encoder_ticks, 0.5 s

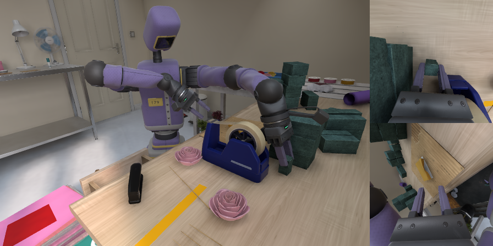R joints 121 10 -99 122 -118 37 143, 290 168 244, 14 75 -64, -12 -63 -77, 29. L joints 113 35 -107 38 89 -73 -136, 561 345 200, 27 24 -93, 65 -76 -1, 26. Torso joints 154. Camera 1005 76 498, -93 3 -38, 5 100 -5
3423,2166,922,3442,707,2470,3681,29,3331,2447,828,2477,3060,1214,498,26,154

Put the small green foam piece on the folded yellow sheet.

3423,2166,923,3443,706,2470,3682,29,3397,2465,810,2526,3070,1164,514,22,154
